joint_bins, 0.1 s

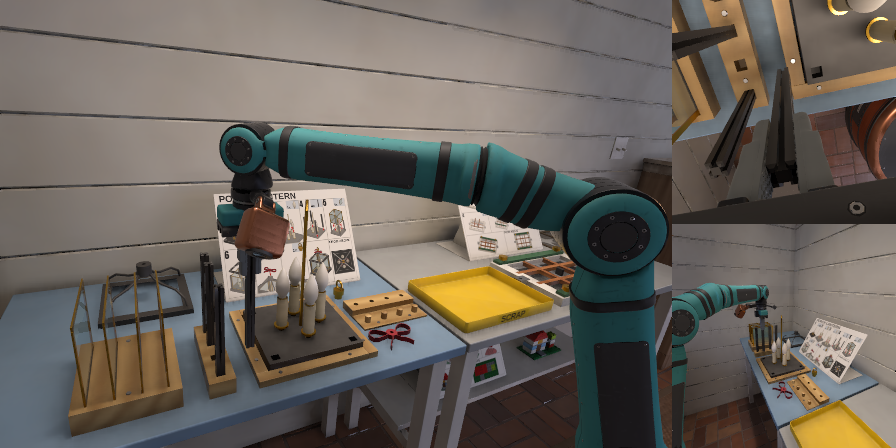R joints -32 12 78 0 90 -133, 670 380 235, 0 0 -100, -26 -97 0, 16. Base. Camera 78 728 555, 69 -65 -31, -67 -74 7

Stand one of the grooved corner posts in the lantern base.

129 124 134 128 126 127 0 128 128 128
